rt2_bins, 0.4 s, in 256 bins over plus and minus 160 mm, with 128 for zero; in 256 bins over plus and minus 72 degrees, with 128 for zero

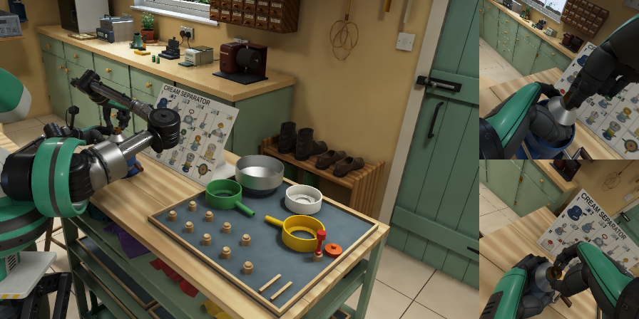R 560 -204 170, 0 0 -100, 78 -62 0, 23, tips 15 26 124, 23 65 125, 6 63 124, -10 43 56, -22 42 51. L 557 -201 117, 8 -89 -45, -100 -9 1, 62, tips 17 -9 124, 25 -86 126, 7 -87 125, -11 -43 56, -22 -42 51. Base. Camera -787 -567 738, 89 -6 -45, -4 -100 5

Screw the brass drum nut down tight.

0 127 130 128 129 129 203 178 127 122 129 128 132 129 128 131 129 128 127 128 128 128 128 128 128 128 128 128 128 129 128 128 128 128 128 128 128 128 128 128 128 128 128 128 128 128 128 128
